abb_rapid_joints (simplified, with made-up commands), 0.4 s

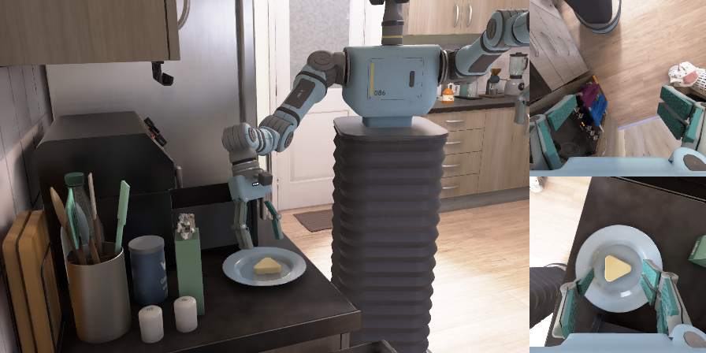R joints 46 28 55 -143 91 -50, 539 -375 82, 30 22 -93, 59 -80 -1, 75. L joints 105 0 2 0 -107 0, 553 212 336, 0 0 -100, 0 100 0, 120. Torso joints 463. Camera 1483 -312 500, -96 -6 -28, -5 100 -2
T_ROB_R: MoveAbsJ [46.1,28.4,55.3,-142.8,90.8,-50.3], v10, fine, tool0;
T_ROB_R: g_MoveTo 75.5;
T_ROB_L: MoveAbsJ [104.7,0.0,2.3,0.0,-107.1,0.0], v10, fine, tool0;
T_ROB_L: g_MoveTo 120.0;
Set_torso [462.8];

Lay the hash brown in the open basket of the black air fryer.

T_ROB_R: MoveAbsJ [45.1,26.3,47.4,-144.0,82.0,-54.1], v150, fine, tool0;
T_ROB_R: g_MoveTo 64.7;
T_ROB_L: MoveAbsJ [105.1,0.0,1.6,0.0,-106.7,0.0], v10, fine, tool0;
